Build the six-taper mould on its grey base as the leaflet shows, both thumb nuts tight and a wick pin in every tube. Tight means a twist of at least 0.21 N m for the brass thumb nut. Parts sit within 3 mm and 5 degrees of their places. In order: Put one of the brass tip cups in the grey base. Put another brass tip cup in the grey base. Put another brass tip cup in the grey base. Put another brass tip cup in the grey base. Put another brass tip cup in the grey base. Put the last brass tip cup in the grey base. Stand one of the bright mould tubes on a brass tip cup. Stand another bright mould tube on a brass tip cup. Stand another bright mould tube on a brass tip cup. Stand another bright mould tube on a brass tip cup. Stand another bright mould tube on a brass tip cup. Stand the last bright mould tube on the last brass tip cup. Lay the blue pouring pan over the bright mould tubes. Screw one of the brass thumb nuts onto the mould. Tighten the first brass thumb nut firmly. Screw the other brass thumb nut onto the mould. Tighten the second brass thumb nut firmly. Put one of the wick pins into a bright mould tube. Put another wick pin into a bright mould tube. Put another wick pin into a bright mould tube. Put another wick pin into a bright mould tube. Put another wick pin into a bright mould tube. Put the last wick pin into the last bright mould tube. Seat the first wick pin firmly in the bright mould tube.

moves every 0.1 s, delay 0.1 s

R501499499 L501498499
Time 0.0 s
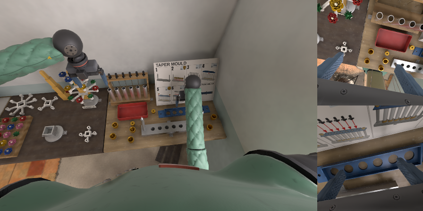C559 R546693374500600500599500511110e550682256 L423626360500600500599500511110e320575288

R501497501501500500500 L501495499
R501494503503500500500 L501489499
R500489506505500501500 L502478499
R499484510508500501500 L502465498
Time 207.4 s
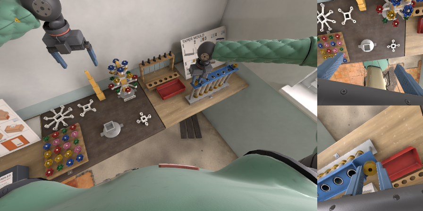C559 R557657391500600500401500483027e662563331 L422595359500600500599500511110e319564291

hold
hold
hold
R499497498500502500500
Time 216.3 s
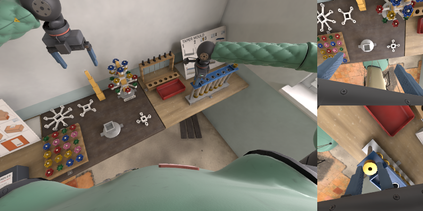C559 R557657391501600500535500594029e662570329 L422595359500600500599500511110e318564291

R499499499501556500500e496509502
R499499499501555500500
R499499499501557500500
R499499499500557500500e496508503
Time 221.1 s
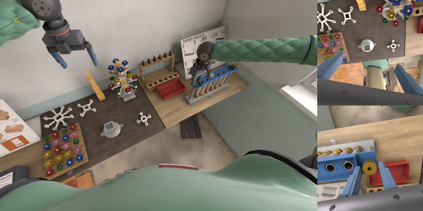C559 R557657391500600500421501439037e662562332 L422595359500600500599500511110e319564291

R500498499500499500500
hold
R500499499500500500463
R500499499
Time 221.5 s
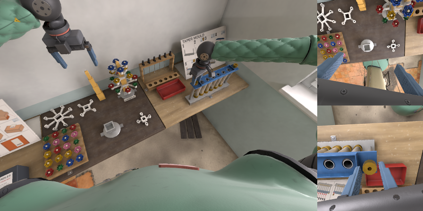C559 R557657391500600500422500438036e662562332 L422595359500600500599500511110e319564291

hold
hold
R499498498500507500500
R499498498500520500500e496500505
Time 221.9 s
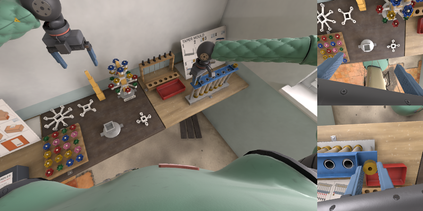C559 R557657391501600500419501441029e662562332 L422595359500600500599500511110e319564291

R499498498500535501500
R499499498500547501500
R499499498500554500500
R499499498500557500500e496508503
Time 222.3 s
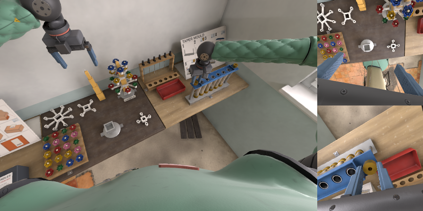C559 R557657391501600500400501508029e662564331 L422595359500600500599500511110e318564291

R499499498500557501500
R499499498500557501500
R499499498500555501500e496507503
R499499498500557501500
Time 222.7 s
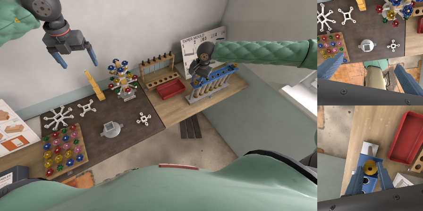C559 R557657391500600500437500578029e662566330 L422595359500600500599500511110e318564291

R499499498500556501500
R499499498500557501500
R499499498500556500500e496508503
R499499498501556500500
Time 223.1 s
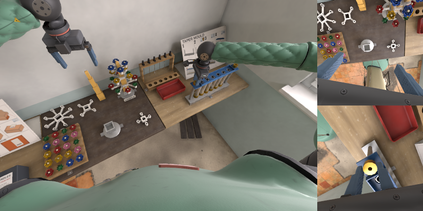C559 R557657391501600500513500599029e662569329 L422595359500600500599500511110e318564291

R499499499501558500500
R499499499500557501500e496508502
R499499499500557501500
R499499499500556501500
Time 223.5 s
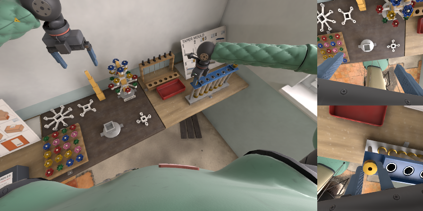C559 R557658391500600500575499566029e663572329 L422595359500600500599500511110e319564291

R499499499500557501500e496509502
R499499499500556501500
R499499499500556501500
R499499499501555501500e496508502
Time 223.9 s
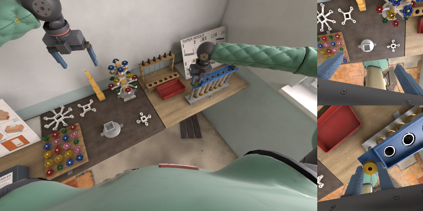C559 R557658391500600500600500490029e663575328 L422595359500600500599500511110e319564291

R499499499501556501500
R499499499500556501500
R499499499500555501500
R499499499501557501500e496509501
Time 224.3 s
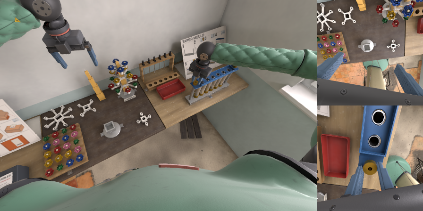C559 R557658391500600500554500416029e663578326 L422595359500600500599500511110e319564291

R499499499501549500500
R499499499501540500500
R499499499501526501500
R499499499500512501500
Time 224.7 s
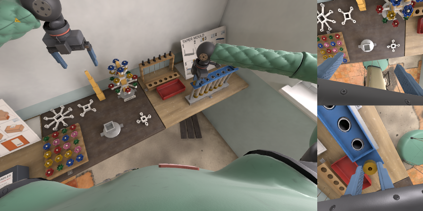C559 R557658391500600500506500400029e663580326 L422595359500600500599500511110e319564291

hold
hold
R499498499501500500510
R499498499501497501508
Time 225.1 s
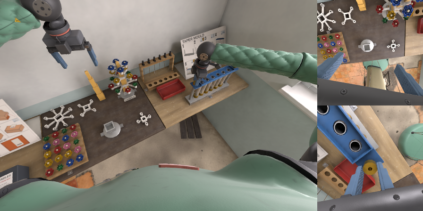C559 R556658391500600501506501400039e663580326 L422595360500600500599500511110e319564291

R500499498500486501500
R500499498500472500500e496496506
R500499499500459500500
R500498499500450500500
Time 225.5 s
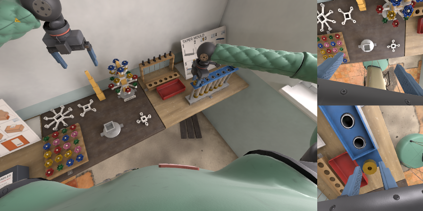C559 R556658391499600500549501413037e663579326 L422595359500600500599500511110e319564291

R501499498500446499500e496495507
R501498499501444499500
R500498500501444500500
R500499499500444500500e496494507
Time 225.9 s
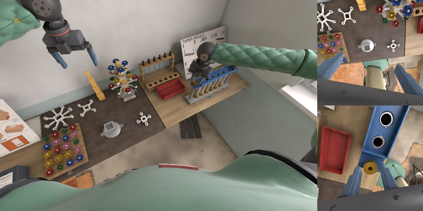C559 R557658391500600501594501466037e663576327 L422595359500600500599500511110e319564291

R500498499500444500500
R500498499500445499500
R500499498500444499500e495495508
R500499499500445500500
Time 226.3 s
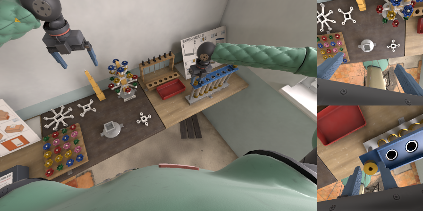C559 R557658391500600500584500554037e663573328 L422595359500600500599500511110e319564291

R500498499500444500500
R500498499500445500500e495495507
R500498498501444500500
R500499499501444500500
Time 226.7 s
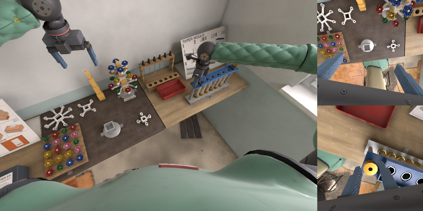C559 R557658391499600500528500596037e663570329 L422595359500600500599500511110e319564291

R500499499500445499500e494495508
R500498499500444499500
R500499499500444500500
R500499499501444500500e495495507
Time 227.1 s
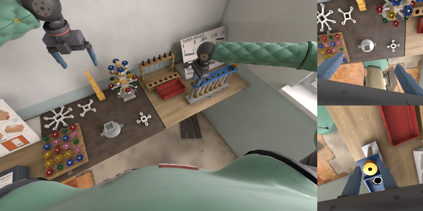C559 R557658391500600500450500586037e663568330 L422595359500600500599500511110e319564291

R500499498501445500500
R500498498500444500500
R500498498500445499500e494495508
R500498499501445500500
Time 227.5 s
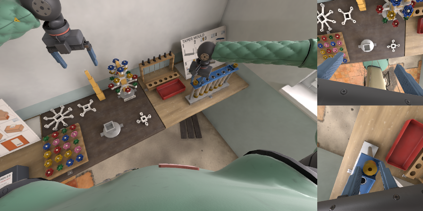C559 R557657391500600500401500514037e662565331 L422595359500600500599500511110e319564291

R499498499501443500500
R500499499500445500500e493495508
R500499499500456499500
R500499499500467500500
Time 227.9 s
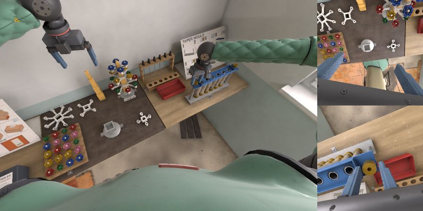C559 R557658391500600500413500451037e662562332 L422595359500600500599500511110e319564291

R500499499500482500500
hold
hold
R500498498500500500463
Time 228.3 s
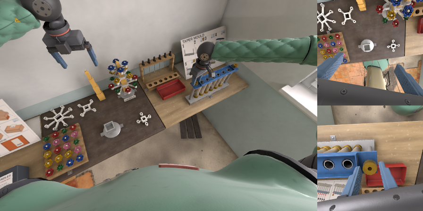C559 R557658391500600500422500438037e662562332 L422595359500600500599500511110e319564291

hold
hold
hold
R499499498500502500500
R499499498500514500500
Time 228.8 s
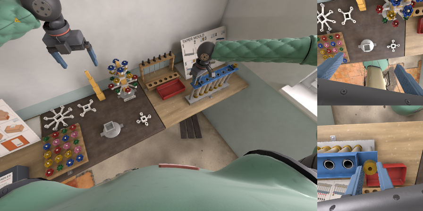C559 R557658391500600500421500438028e662562332 L422595359500600500599500511110e319564291

R499499498500528500500
R499499498500541501500e496505503
R499499498500550501500
R499499498500555500500
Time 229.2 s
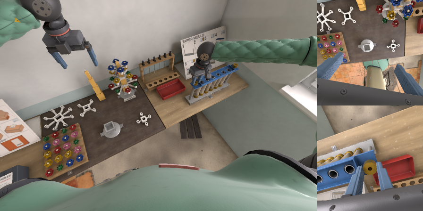C559 R557658391500600501403500478027e662563331 L422595359500600500599500511110e318564291

R499499498500557500500e496509503
R499499498500557501500
R499499498500556501500
R499499498500557501500e496507503
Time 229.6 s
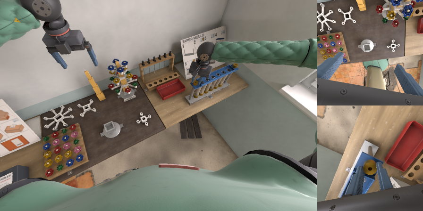C559 R557658391500600501417500555027e662566330 L422595359500600500599500511110e319564291

R499499498500557501500
R499499498500557501500
R499499498500556501500
R499499498500556501500e495509503
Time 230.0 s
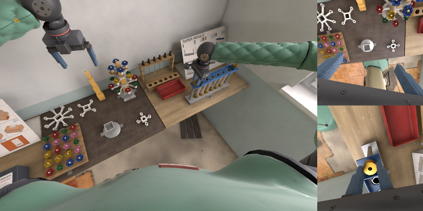C559 R557658391500600501483499599027e663569329 L422595359500600500599500511110e319564291

R499499498500556501500
R499499499500556501500e496507503
R499499499500557501500
R499499499500557501500
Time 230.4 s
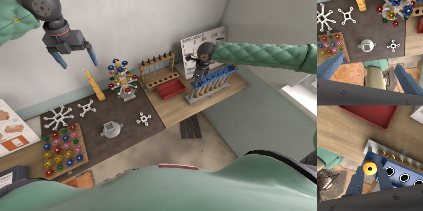C559 R557658391500600501560499580027e663571329 L422595359500600500599500511110e318564291

R499499499500557501500e496509502
R499499499500556501500
R499499499500557501500
R499499499500557501500e497509501
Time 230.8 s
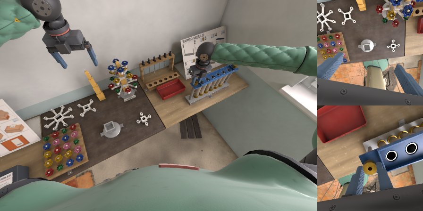C559 R557658391501600501599499512027e663575328 L422595359500600500599500511110e319564291

R499499499500557502500
R499499499500557502500
R499499499500556501500e497509501
R499499499500555501500
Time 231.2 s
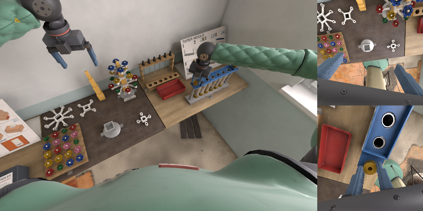C559 R557658391500600500576500435027e663578327 L422595359500600500599500511110e319564291

R499499499500554500500
R499499499500544500500e496508502
R499499499501532500500
R499499499501517500500
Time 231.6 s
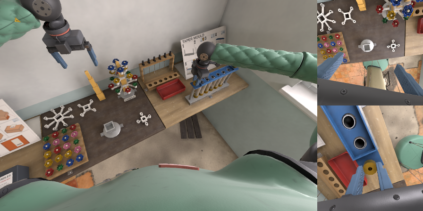C559 R557658391500600500517500401027e663580326 L422595359500600500599500511110e319564291

hold
R499499499500501501500
hold
hold
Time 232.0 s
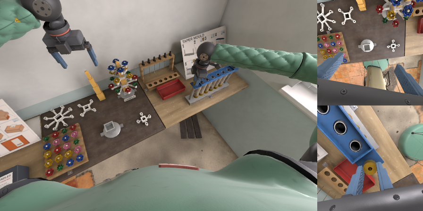C559 R557658391500600500506500400027e663580326 L422595359500600500599500511110e319564291

R499499499500499500510
R499499499500497500500
R499499499500486500500
R500499498500472500500
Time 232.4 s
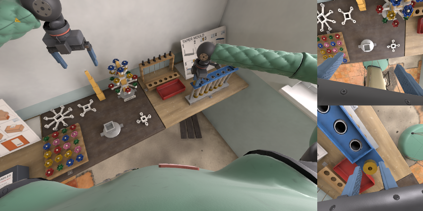C559 R556658391500600500514500401037e663580326 L422595360500600500599500511110e319564291

R500498498501458500500e497495506
R500498499501449500500
R501498499500445500500
R501499499500444500500e494495508
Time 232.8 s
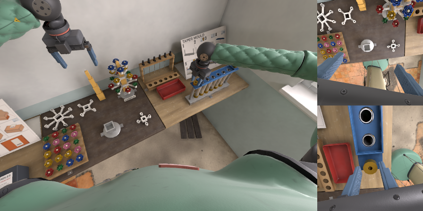C559 R557658391500600500574501432037e663577326 L422595359500600500599500511110e319564291

R500499499500443500500
R500499499500444499500
R500498499500443499500e495494508
R500498498500444500500
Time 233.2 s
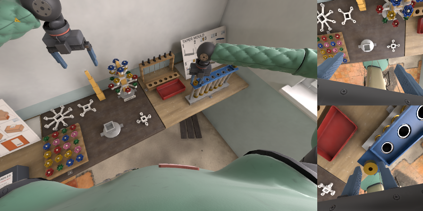C559 R557658391500600500600500509037e663574328 L422595359500600500599500511110e319564291

R500498498500444500500
R500499498500444500500e495494508
R500499499500444500500
R500498500500445500500
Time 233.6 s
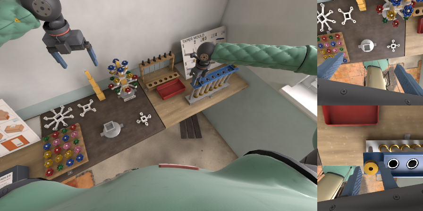C559 R557658391500600500562500578037e663571329 L422595359500600500599500511110e319564291

R500499499500443500500e495495507
R500499499501444500500
R500498499501443500500
R500499498500443499500e495494508
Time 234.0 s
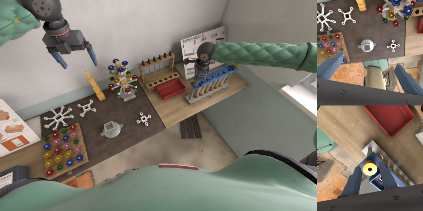C559 R557658391499600500485500599037e663569329 L422595359500600500599500511110e319564291

R500498498500444499500
R500498499500445500500
R500499499500444500500
R500498499501443500500e495494507
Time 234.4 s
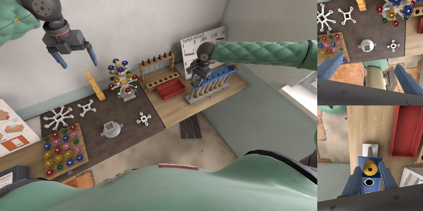C559 R557658391500600500418500557037e662566331 L422595359500600500599500511110e319564291

R500498499501442500500
R500499499500444500500
R500499499500444500500e494494508
R500498499500445500500
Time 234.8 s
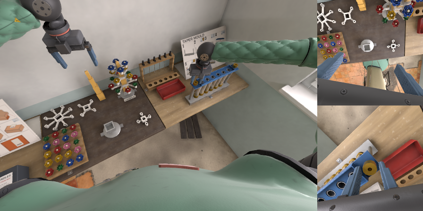C559 R557658391500600500405500469037e662563332 L422595359500600500599500511110e319564291

R500498499500456500500
R500499498500467500500
R500499498500481500500
hold
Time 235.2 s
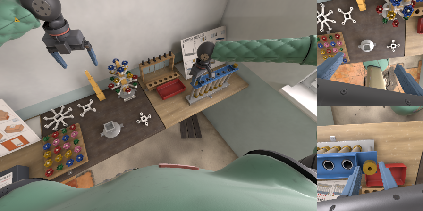C559 R557658391500600500425500434037e662562332 L422595359500600500599500511110e319564291

hold
hold
R500499499501500500463
hold
hold
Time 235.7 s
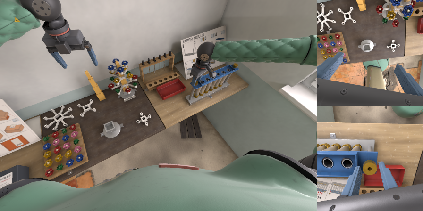C559 R557658391500600501426500433037e662562332 L422595359500600500599500511110e319564291

hold
hold
hold
R499498498500508500500
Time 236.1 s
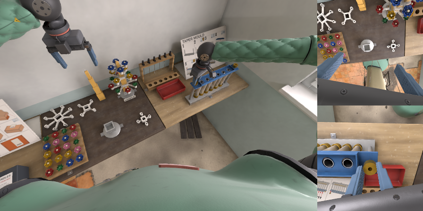C559 R557658391500600501425500434027e662562332 L422595359500600500599500511110e319564291

R499498498500521500500
R499498498499535500500e495504505
R499498498500547501500
R499498498500555501500
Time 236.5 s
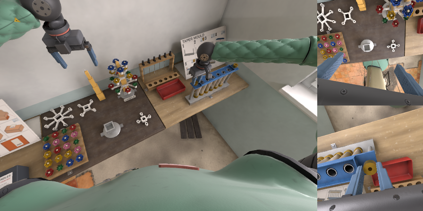C559 R557658391500600501401500483027e662563331 L422595359500600500599500511110e319564291

R499498498500556501500e496508503
R499498498499557500500
R499498499499557501500
R499498499500558501500e495508503
